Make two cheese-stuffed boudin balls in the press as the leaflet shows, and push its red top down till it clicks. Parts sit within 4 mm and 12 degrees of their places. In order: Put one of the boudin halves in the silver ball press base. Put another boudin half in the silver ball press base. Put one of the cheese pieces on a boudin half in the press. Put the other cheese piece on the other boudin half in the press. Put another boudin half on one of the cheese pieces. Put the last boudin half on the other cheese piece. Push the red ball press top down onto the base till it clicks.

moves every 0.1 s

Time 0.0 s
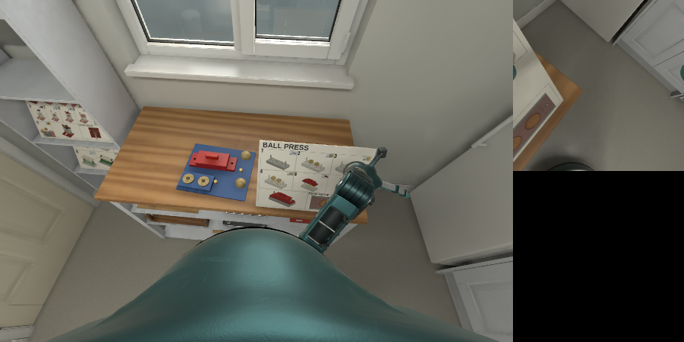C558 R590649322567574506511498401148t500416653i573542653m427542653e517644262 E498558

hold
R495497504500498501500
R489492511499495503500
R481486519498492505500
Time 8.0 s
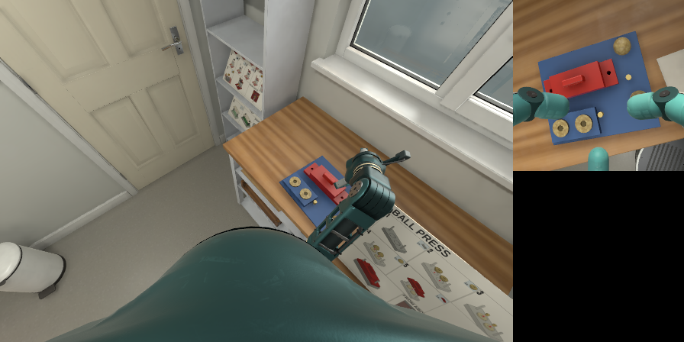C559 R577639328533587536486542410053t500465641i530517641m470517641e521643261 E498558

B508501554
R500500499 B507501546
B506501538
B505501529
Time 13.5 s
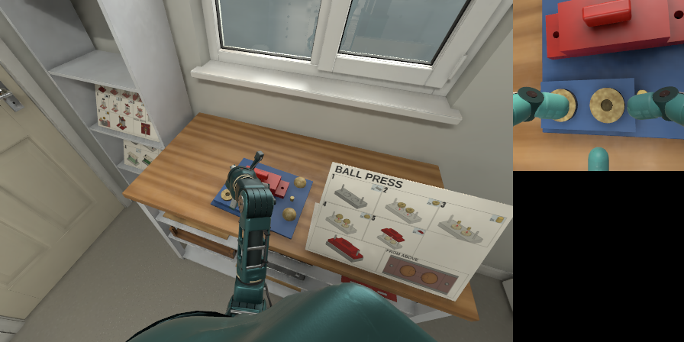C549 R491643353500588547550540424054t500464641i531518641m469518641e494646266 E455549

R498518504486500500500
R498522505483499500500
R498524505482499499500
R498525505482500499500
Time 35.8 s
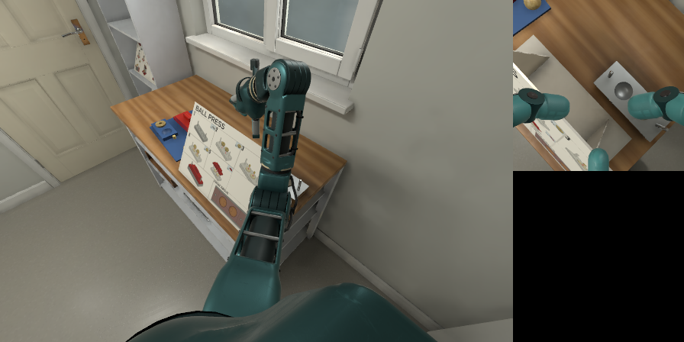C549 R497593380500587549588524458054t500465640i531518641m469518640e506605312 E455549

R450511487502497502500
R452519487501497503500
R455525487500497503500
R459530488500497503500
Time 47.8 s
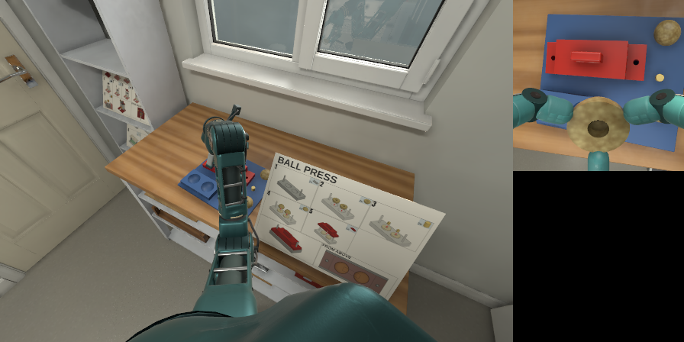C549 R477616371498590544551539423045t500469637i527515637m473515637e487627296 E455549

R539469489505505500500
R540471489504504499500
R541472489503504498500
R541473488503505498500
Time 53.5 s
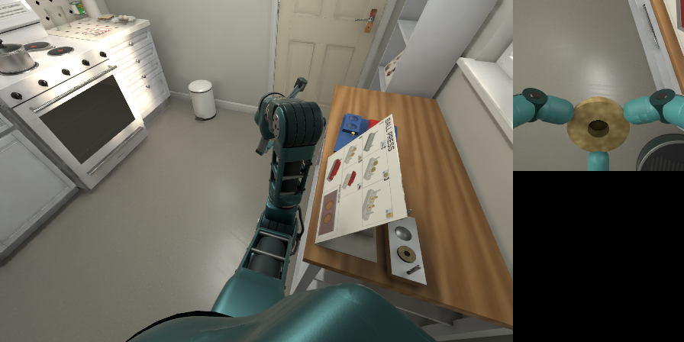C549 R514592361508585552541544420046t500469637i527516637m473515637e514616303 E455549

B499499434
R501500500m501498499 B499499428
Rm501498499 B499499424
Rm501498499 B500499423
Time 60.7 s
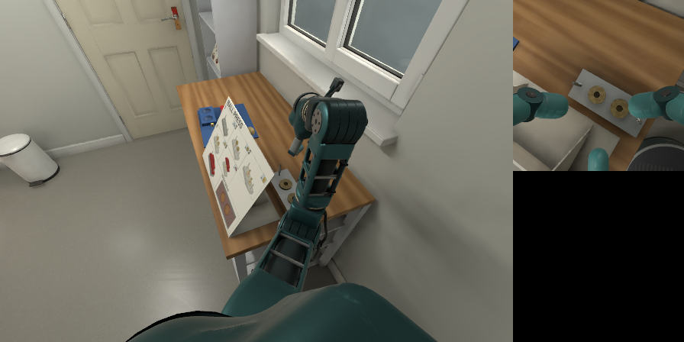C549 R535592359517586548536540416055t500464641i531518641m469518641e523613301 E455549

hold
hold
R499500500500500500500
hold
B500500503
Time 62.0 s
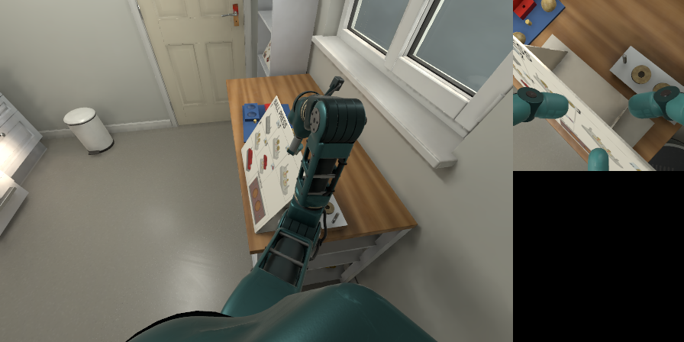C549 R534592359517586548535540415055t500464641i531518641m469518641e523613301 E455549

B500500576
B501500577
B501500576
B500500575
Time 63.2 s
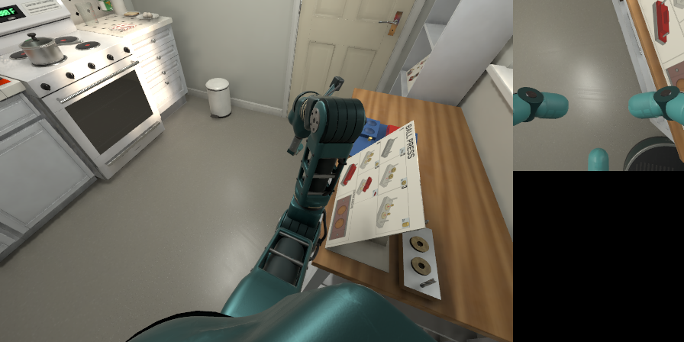C549 R535592359518586548535540415055t500464641i531518641m469518641e523613301 E455549

R502500499 B503500499
B507500493
B512500489
B517500485
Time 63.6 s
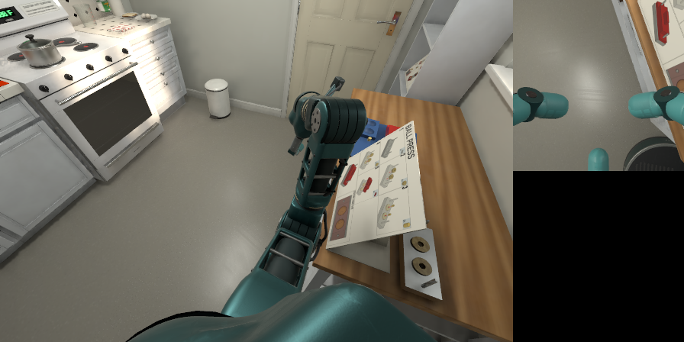C549 R535592359517586548535540415055t500464641i531518641m469518641e523613302 E455549

B522499481
B526499476
B530499474
R500500500 B535499470
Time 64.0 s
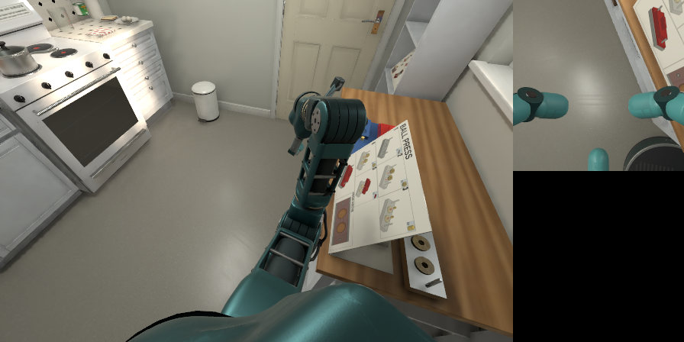C549 R535592359517586548535540415055t500464641i531518641m469518641e523613301 E455549

B539499465
B543498461
R500500501 B547498457
B551498454
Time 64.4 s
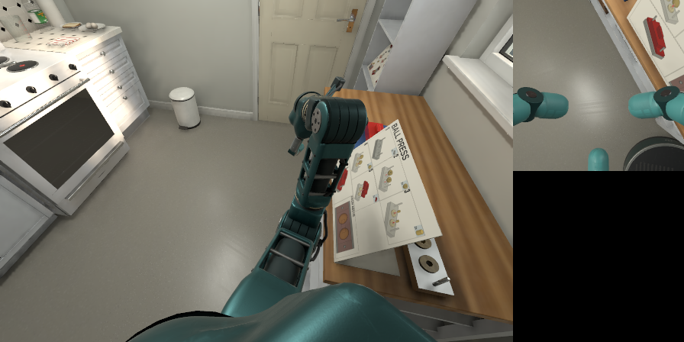C549 R535592359517586548535540415055t500464641i531518641m469518641e523613303 E455549

B554497451
B557497447
B560497445
B563496442
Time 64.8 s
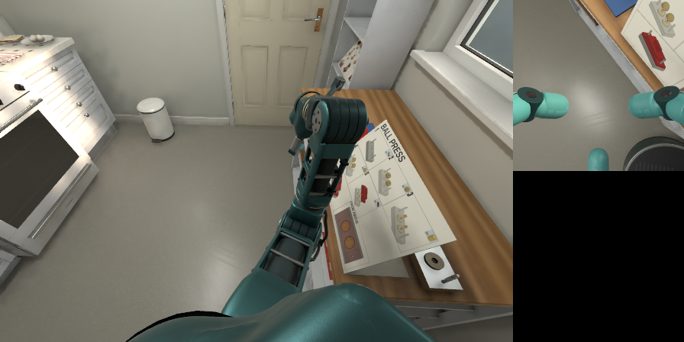C549 R535592359517586548535540415055t500464641i531518641m469518641e523613301 E455549

B566496440
B568496439
B569496437
B571495435
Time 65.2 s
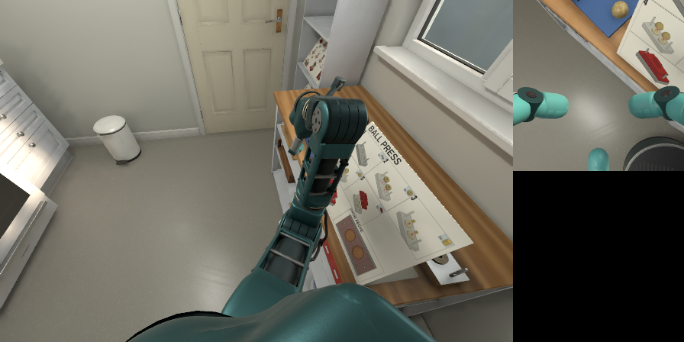C549 R535592359517586548535540415055t500464641i531518641m469518641e523613303 E455549

B572495434
B573495434
B573495434
B573495433
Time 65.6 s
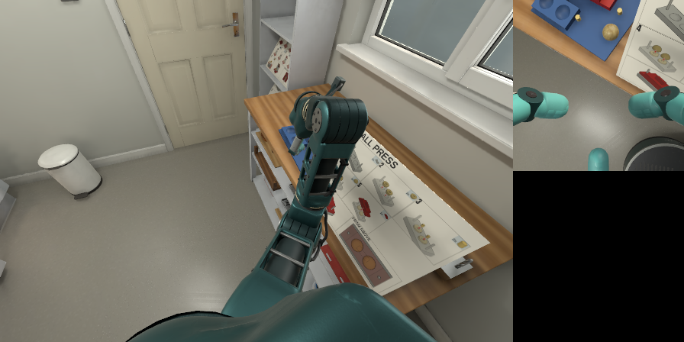C549 R535592359517586548535540415055t500464641i531518641m469518641e524613301 E455549

B574495433
B573495434
B573495434
B571495436
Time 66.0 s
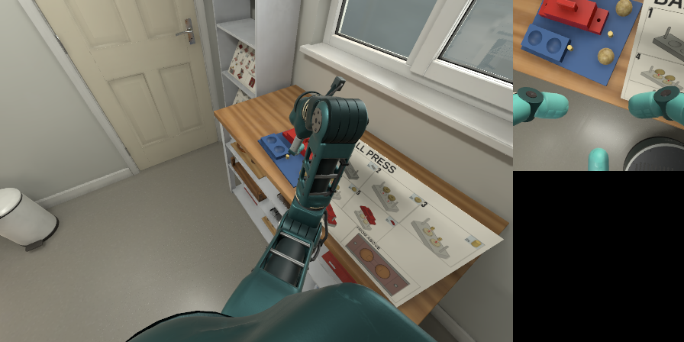C549 R535592359517586548535540415055t500464641i531518641m469518641e524613301 E455549

B570495437
B568496439
B567496442
B564496444
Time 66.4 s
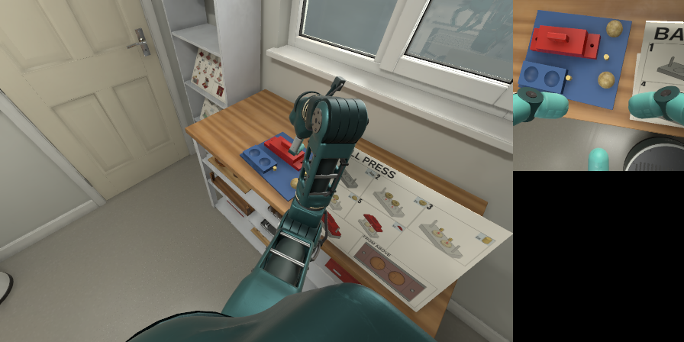C549 R535592359517586548535540415055t500464641i531518641m469518641e524613301 E455549

B561496446
B558497449
B556497452
B552497455
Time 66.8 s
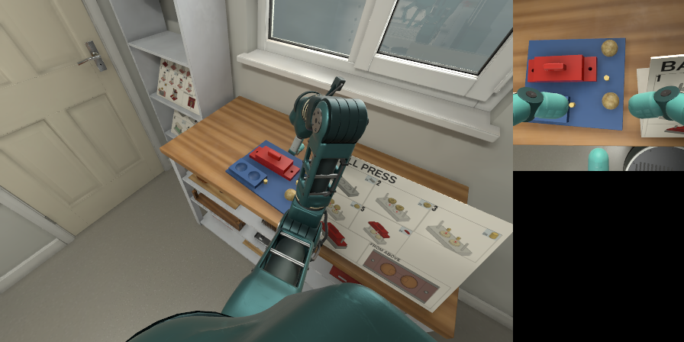C549 R535592359517586548535540415055t500464641i531518641m469518641e524613301 E455549

B549498459
B545498463
B541498465
B537499469
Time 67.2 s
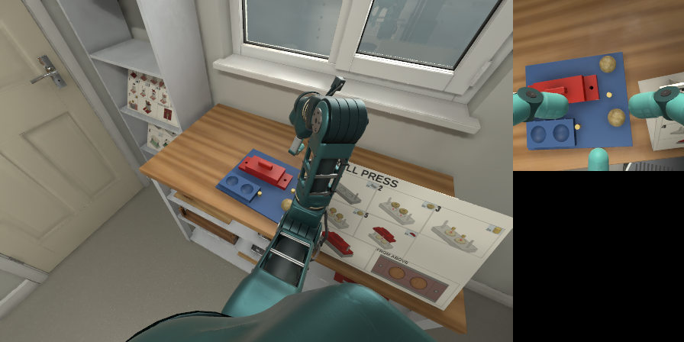C549 R535592359517586548535540415055t500464641i531518641m469518641e524613301 E455549

B532499475
B528499478
B524500482
R499500500 B519500487
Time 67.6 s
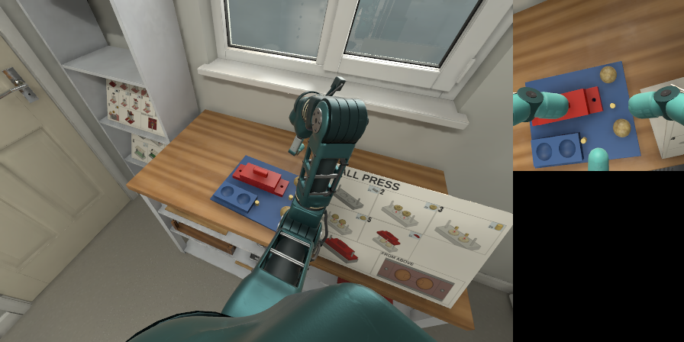C549 R535592359517586548535540415055t500464641i531518641m469518641e524613301 E455549

R499500500 B514500489
B509500491
B505500495
hold
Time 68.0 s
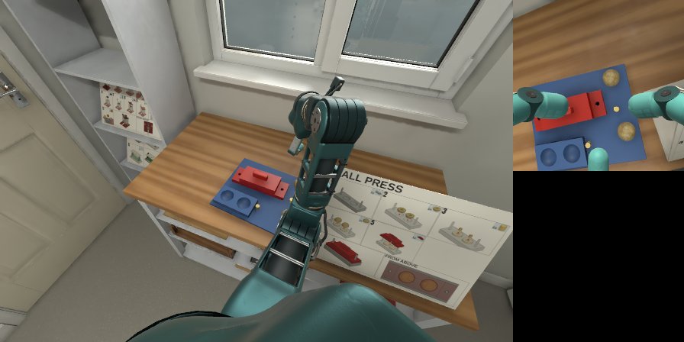C549 R535592359517586548535540415055t500464641i531518641m469518641e523613301 E455549

hold
B500500500
Rt500498502i502501502m498501502
Rt500486509i512507509m488507509
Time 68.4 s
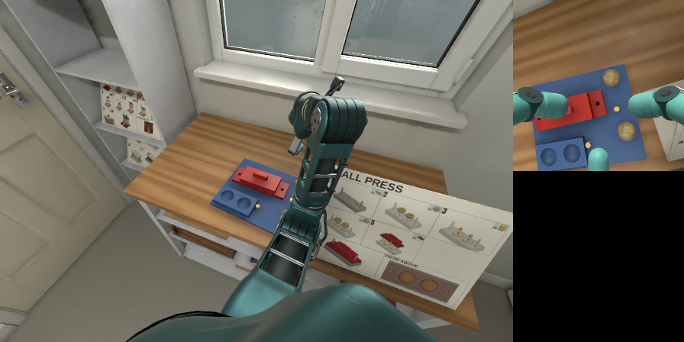C549 R535592359517586548535540415056t500464641i531518641m469518641e523613301 E455549

Rt500472512i527516512m473516512
Rt500462509i536521509m464521509
Rt500467503i526515503m474515503
Ri517510499m483510499
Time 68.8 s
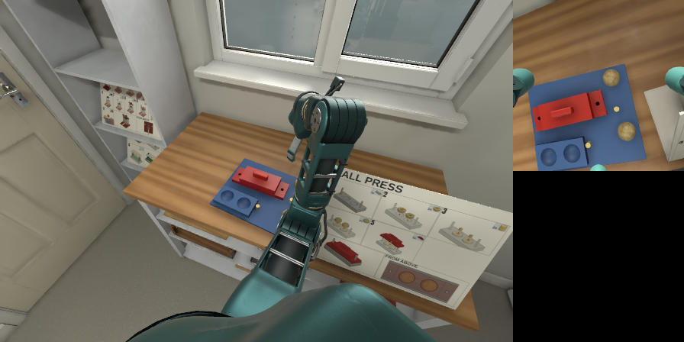C549 R535592359517586548535540415135t500425654i566538654m434538654e523613301 E455549

Rt500491499
hold
Rt500498500
Rt500501500
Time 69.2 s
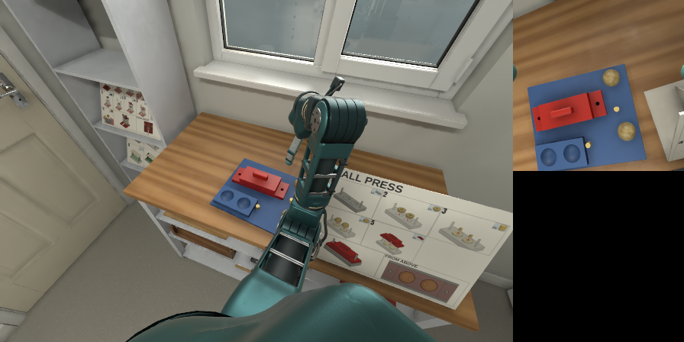C549 R535592359517586548535540415148t500416653i573542653m427542653e523613301 E455549

R500507503498501501500t500511500i494497500m505497500
R500517509496502503500t500512500i490494500m510494500
R500530515493504504500t500510499m510494499
R501541520490506506500t500507499i491495499m509495499
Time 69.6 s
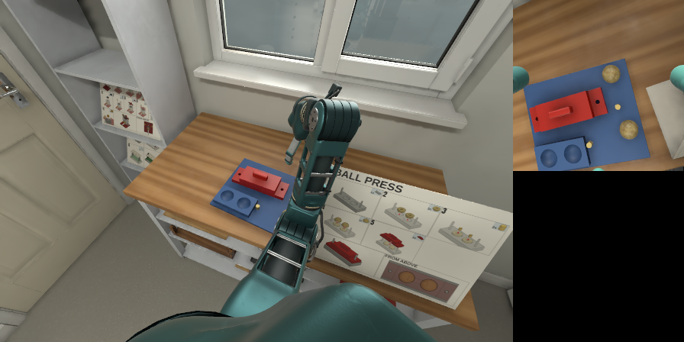C549 R535597362516589544532537413133t500426653i566538653m434538653e521615301 E455549

R501549519488508507500i491495500m510494500
R501552514488509507500t500504500i491495500m511494500
R499553506488509507500t500505500i490494500m511494500
R498553497489510506500t500507500i490494500m511494500
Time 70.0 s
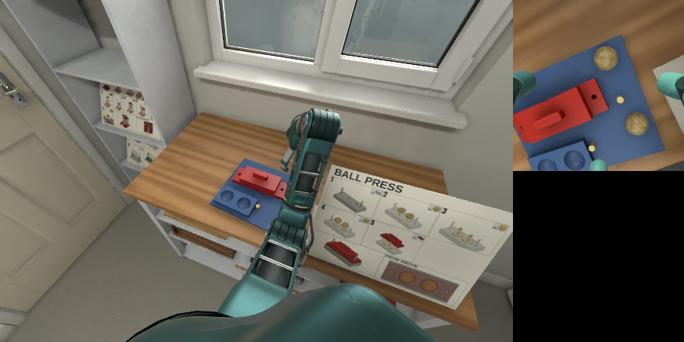C549 R535622368509597522516520403109t500434652i554531653m448530652e516620298 E455549

R497552489490510506500t500508500i490494500m511494500
R497551484490510506500t500508500i490494500m511494500
R498551484491509505500t500508500i490494500m511494500
R498551486492508503500t500509500i490494500m510494500
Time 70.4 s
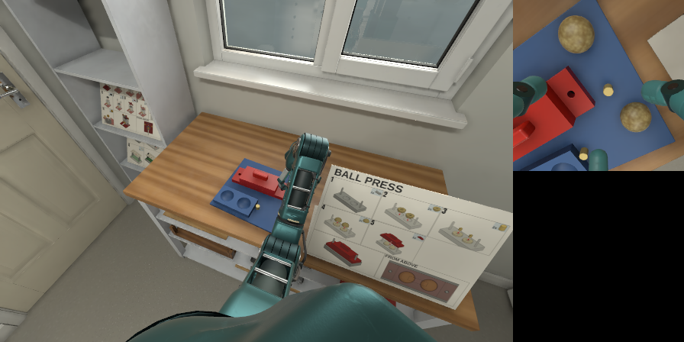C549 R534645362502600506500506400084t500444652i542524653m461523652e513628292 E455549

R498543490494506502500t500509500i489494500m510494500
R499532494497503501500t500510500i489494500m510494500
R500519497t500512500i489494500m510494500
R500507499t500512500i489494500m510494500
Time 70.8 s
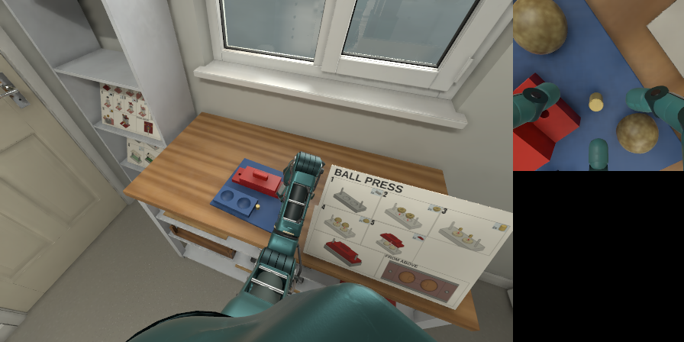C549 R533660358500600500494500400057t500456653i529517653m472516652e511633286 E455549

R500501500500500500500t500512500i489494500m510494500
Rt500512500i495497500m504497500
Rt500512500i495497500m504497500
Rt500512500
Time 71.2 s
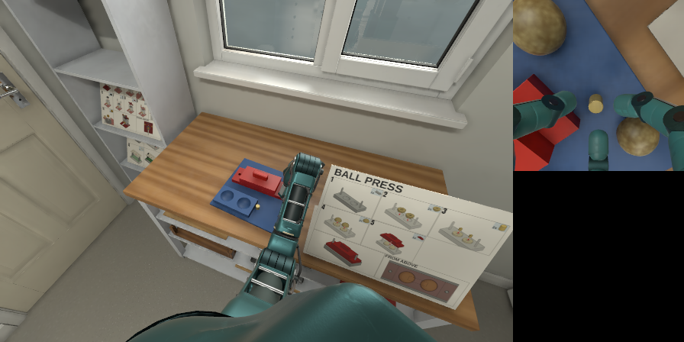C549 R533660359500600500494500400034t500471653i521512653m480511653e510633286 E455549

Rt500505498i491495496m509495497
Rt500500499i498499500m501500500
Rt500502499i497498499m502499499
Rt500513496i487493493m512493493
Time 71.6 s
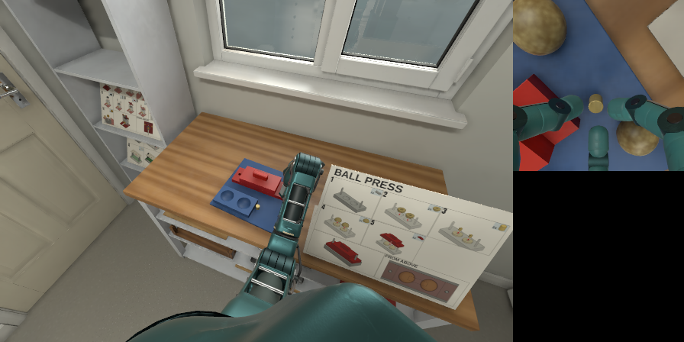C549 R533660359500600500494500400024t500476651i516509652m484509652e510633286 E455549

Rt500522490i476486483m524486484
Rt500497502i504503502m496502502
Rt500491505
Ri512507506m488507506
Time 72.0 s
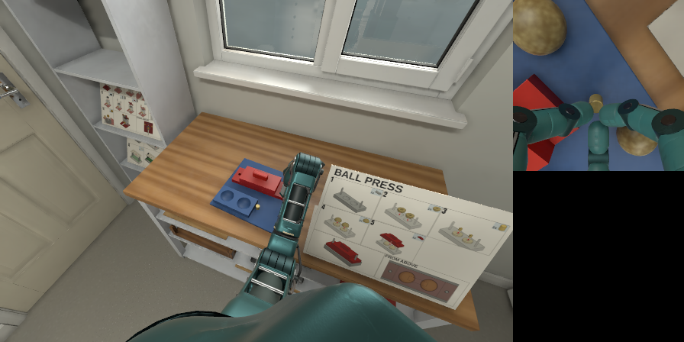C549 R533660359500600500494500400006t500486649i509505648m491505648e510633286 E455549

Rm494503503
Ri502501501m498501501
hold
hold
R499505500
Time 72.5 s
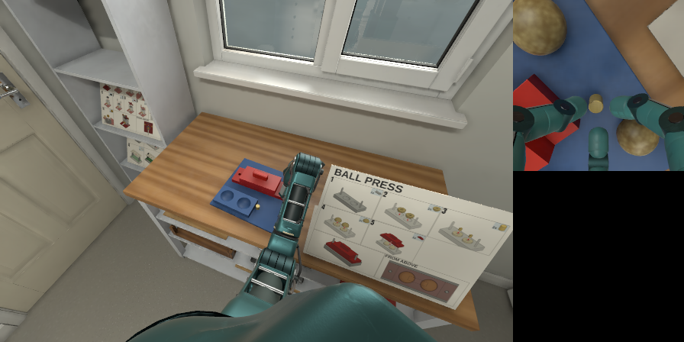C549 R533660359500600500494500400024t500479652i518510653m482510653e510633286 E455549

R499510501
R499512501
R499510500
R500506500
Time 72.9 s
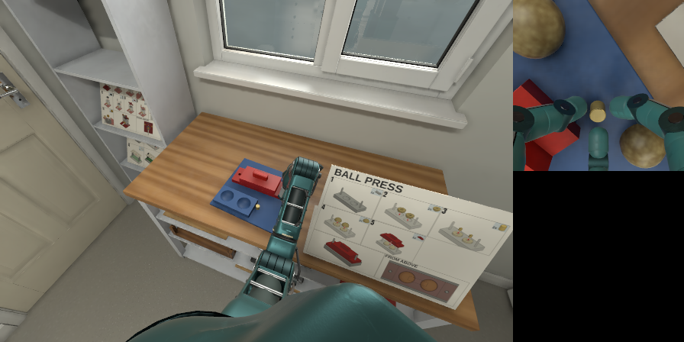C549 R533665359500600500494500400024t500479652i518510653m482510653e510634285 E455549

R500502500
hold
Rt500503500i497498500m503498500
Rt500505500i495497500m505497500
Rt500505500
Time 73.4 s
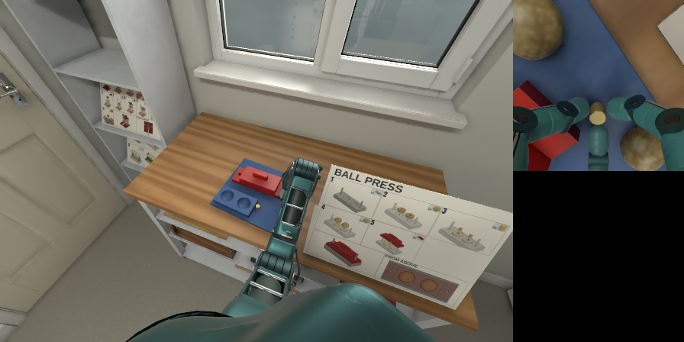C549 R533665359500600500494500400019t500482653i516509653m485509653e510634285 E455549

Rt500505500i495497500m505497500
Rt500501500i498499499m502499499
Rt500503498i495497497m505497497
hold
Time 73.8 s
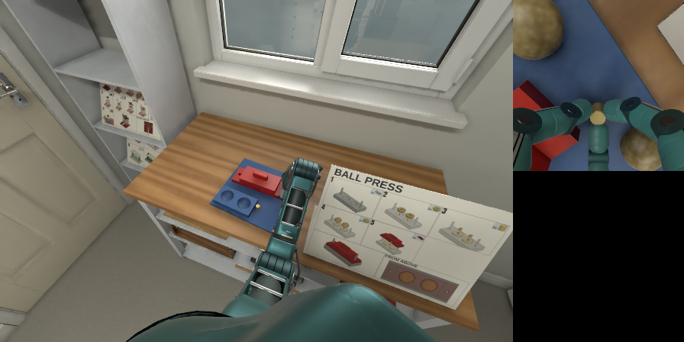C549 R533665359500600500494500400012t500485652i512507652m488507652e510634285 E455549

Rt500504498i495497498m505497498
Rt500504499
hold
hold
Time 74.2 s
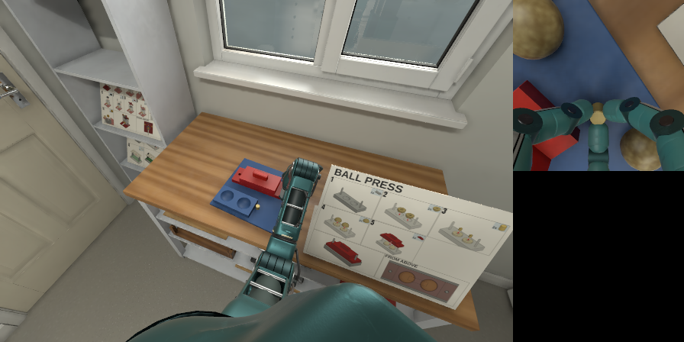C549 R533665359500600500494500400011t500485652i512507653m488507653e510634285 E455549

R500491500
R500481500
R500472500502498499500
R500464500505496498500
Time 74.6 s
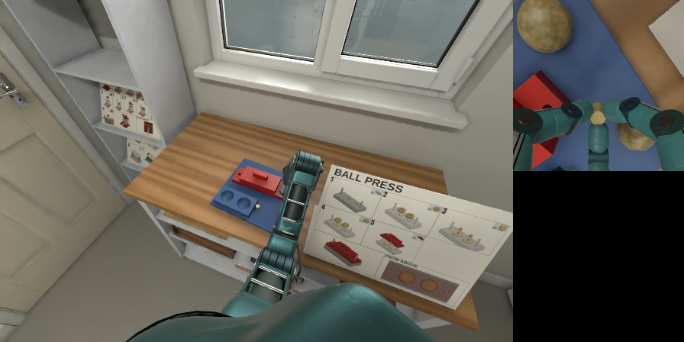C549 R533656359501600502496503400011t500485652i512507653m488507653e510632287 E455549

R500456501507493496500
R500451502509491495500
R500449503511489494500
R501450504511488494500
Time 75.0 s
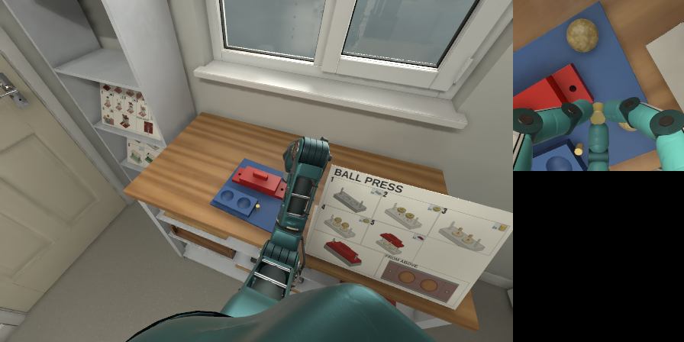C549 R533637360507598516509515402011t500486652i512507653m488507653e513629290 E455549

R501450505510488493500
R501450505510488493500
R501449506510488493500
R501450506509488493500
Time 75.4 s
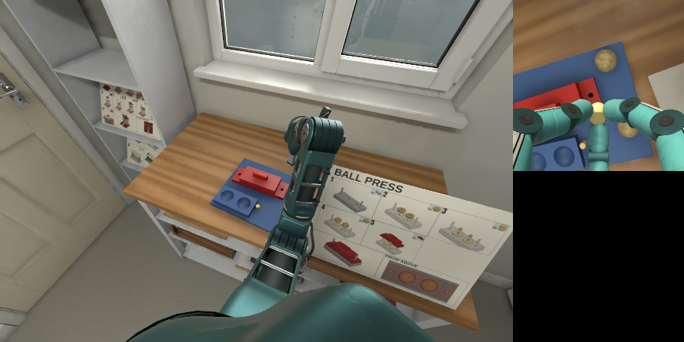C549 R534612363514592535532530410011t500486652i512507653m488507653e517622296 E455549

R501451506508488493500
R501454506508488493500
R501464506506491494500
R501476504504494496500
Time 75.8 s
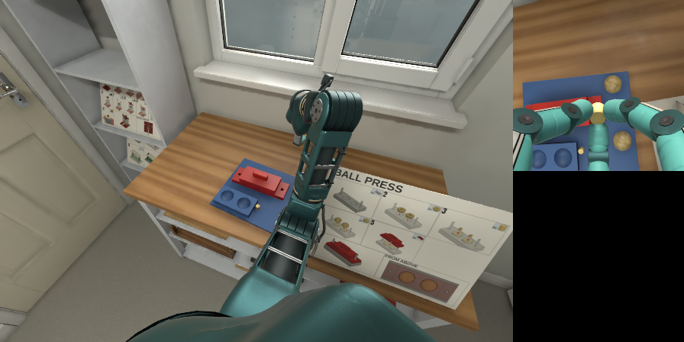C549 R534594366517587547548534419011t500486652i512507653m488507653e522612302 E455549

R500488502502497498500
hold
hold
hold
B499500501
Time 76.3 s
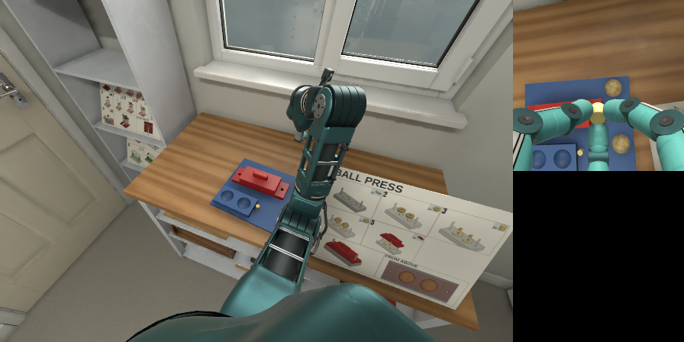C549 R534592366517586548550535421011t500486652i512507653m488507653e523610303 E455549

B495500505
B489500510
B482500515
B477500520
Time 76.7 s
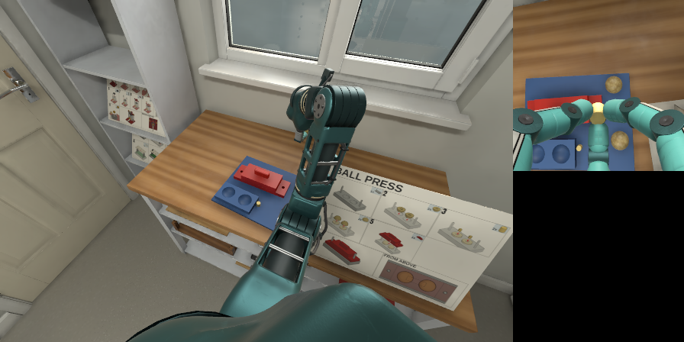C549 R535592366517586548550535420011t500486652i512507653m488507653e523610304 E455549

R501499498 B471499525
B466499530
R499499500 B461499533
B456499538
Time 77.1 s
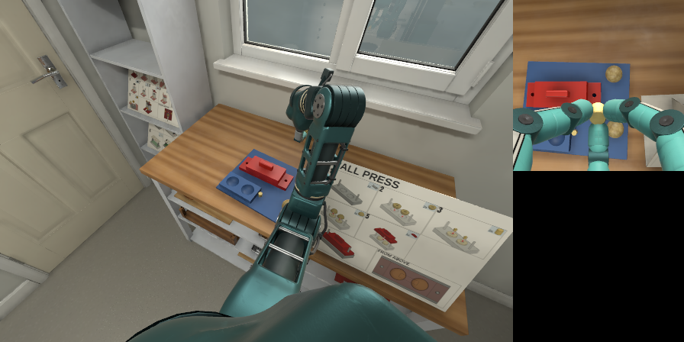C549 R534592366517586548550535421011t500486652i512507653m488507653e523610305 E455549

B451498543
R501500499 B447498547
R501500499501499500500 B444497549
B440497553
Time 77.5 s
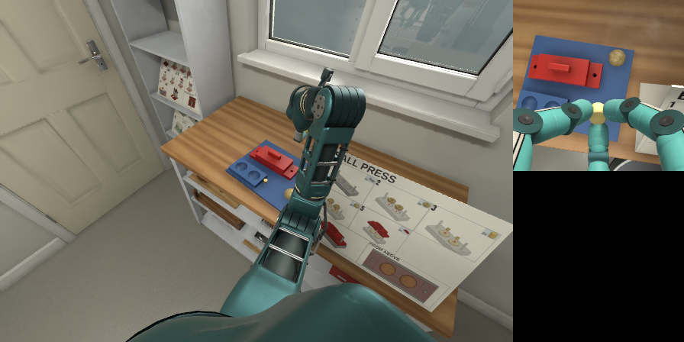C549 R534592367517586549550535421011t500486652i512507653m488507653e523610305 E455549

R500500500500500500500 B437497555
B434496557
B431496560
B430496560
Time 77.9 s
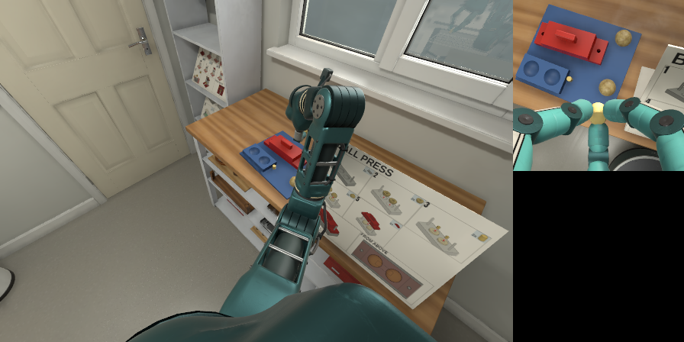C549 R534592367517586549550535421011t500486652i512507653m488507653e522610306 E455549

B429496561
B428496563
B427495563
B427495564
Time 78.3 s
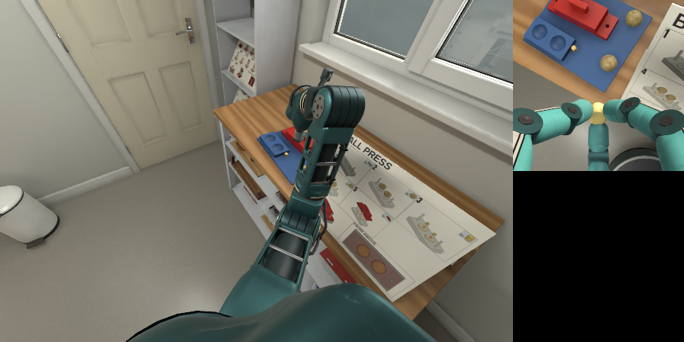C549 R534592367517586549550535421011t500486652i512507653m488507653e523610303 E455549

B429495561
B430496560
B431496559
B433496558
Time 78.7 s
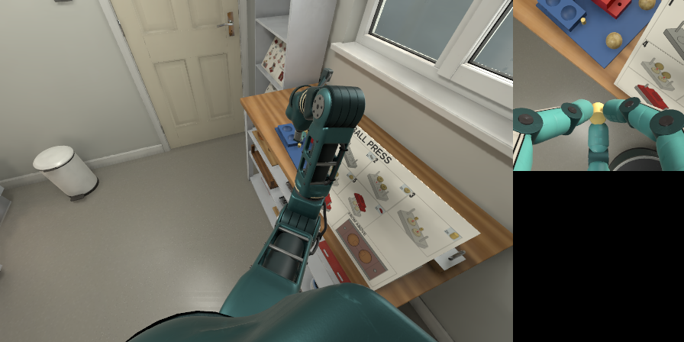C549 R534592367517586549550535421011t500486652i512507653m488507653e523610303 E455549

B435496556
B438496553
B442497550
B446497546
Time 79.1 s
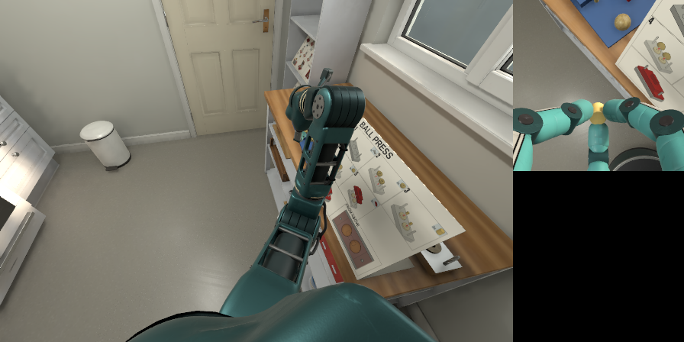C549 R534592367517586549550535421011t500486652i512507653m488507653e523610304 E455549

B450497543
R500500501i496497498m504496498 B454497539
Ri496497498m504496498 B459498534
Ri496497498m504496498 B464498529
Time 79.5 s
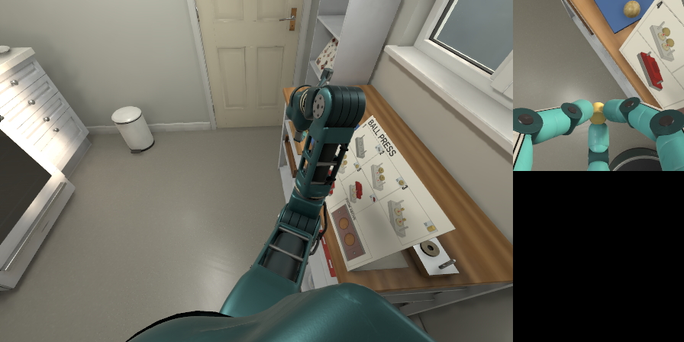C549 R534592367517586549550535421011t500486652i512507653m488507653e522610305 E455549

R500501501i496497498m504496498 B469499524
Ri496497498m504496498 B474499518
Ri496497498m504496498 B480499514
R500500500i497497498m504496498 B487499510
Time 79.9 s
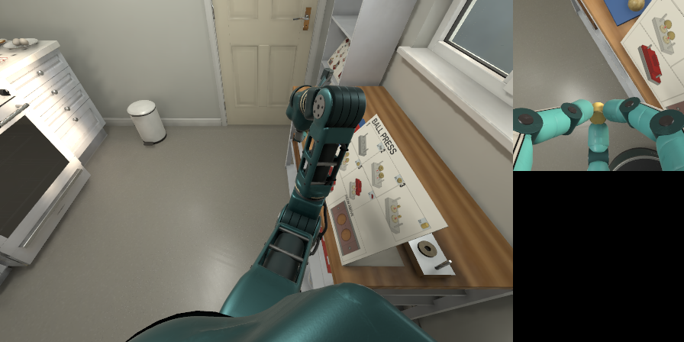C549 R534592367517586549550535421011t500486652i512507653m488507653e522610304 E455549

Ri497497498m504496498 B492499505
Ri497497498m504496497 B497499501
Ri496496498m504496497 B500499494
Ri496496498m504496498 B501499484
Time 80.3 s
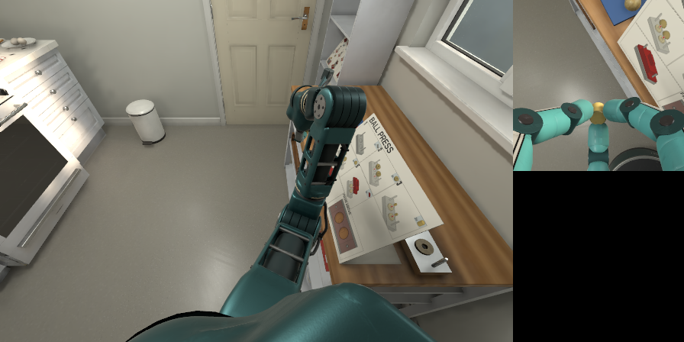C549 R534592366517586549550535421011t500486652i512507653m488507652e523610303 E455549

Ri496496498m503496498 B500499472
R502500500i497496498m503496498 B500499461
Ri497497498m504496498 B500499450
Ri497497498m504496498 B500499441
